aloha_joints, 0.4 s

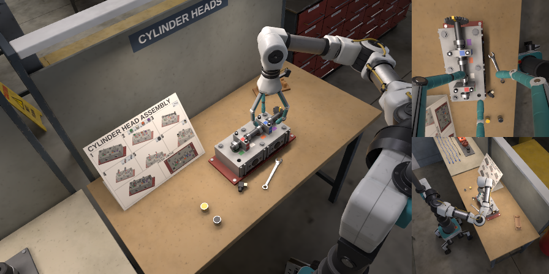R joints 72 55 -60 106 -95 105 90, 471 -220 1080, 1 4 -100, -74 68 2, 74, tips 0 -43 199, 38 22 199, -38 22 199. Torso joints 440. Base. Camera 7 499 1952, 50 -44 -75, -74 -67 -10
[1.263, 0.957, -1.045, 1.848, -1.659, 1.834, 1.575, 0.42, 0.000, -0.043, 0.199, 0.038, 0.022, 0.199, -0.038, 0.022, 0.199, 0.440, 0.000, 0.000, 0.000]

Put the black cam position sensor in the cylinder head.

[1.327, 0.885, -1.139, 1.794, -1.595, 1.815, 0.781, 0.42, 0.000, -0.043, 0.200, 0.038, 0.022, 0.199, -0.038, 0.022, 0.199, 0.441, 0.000, 0.000, 0.000]
